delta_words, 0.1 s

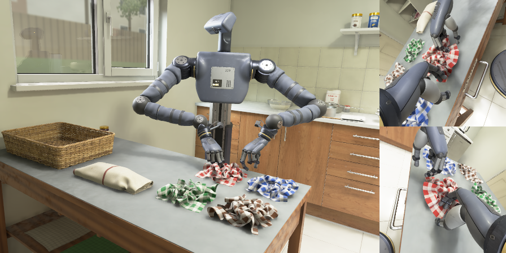R 142 446 1260, 12 99 -1, 42 -6 -90, 32, tips 14 22 125, 24 69 126, 6 69 125, -10 40 66, -21 39 59. L 291 428 1224, 7 100 2, 94 -7 34, 32, tips 15 -23 124, 24 -70 126, 6 -70 125, -10 -40 66, -21 -39 60. Base. Camera 463, 1 21 98, 100 -4 0

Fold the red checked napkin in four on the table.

R down 4 near 1 tipaway 0 close 7t501505499i500499500m500499500r500500500l500500500 L near 1 tipaway 0 open 1t500500500i500500500m500499500r500500500l501500499 B500500500
